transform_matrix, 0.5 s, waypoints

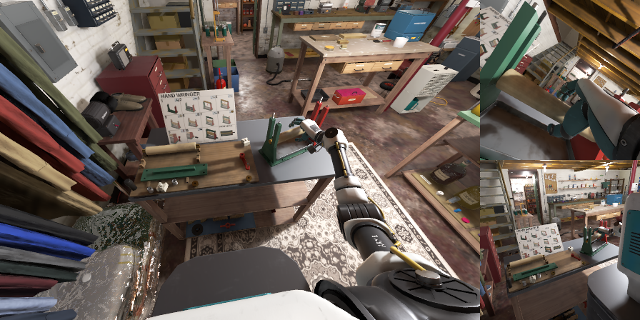R 671 -383 128, 60 22 -77, 72 25 64, 61, tips 15 8 124, 24 83 126, 7 83 125, -10 40 59, -22 40 54. Base. Head -8 48. Camera 87 -16 667, 63 -9 -77, -14 -99 0
matrix: -0.332 0.725 0.603 0.671 0.943 0.247 0.222 -0.383 0.012 0.643 -0.766 0.128; gripper: 0.061; thumb: 0.015 0.008 0.124; index: 0.024 0.083 0.126; middle: 0.007 0.083 0.125; ring: -0.010 0.040 0.059; little: -0.022 0.040 0.054
base: 0.000 0.000 0.000
head: -0.143 0.842

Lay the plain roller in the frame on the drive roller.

matrix: -0.298 0.751 0.589 0.654 0.954 0.223 0.198 -0.393 0.017 0.621 -0.784 0.160; gripper: 0.057; thumb: 0.015 0.011 0.125; ring: -0.010 0.040 0.064; little: -0.021 0.039 0.058
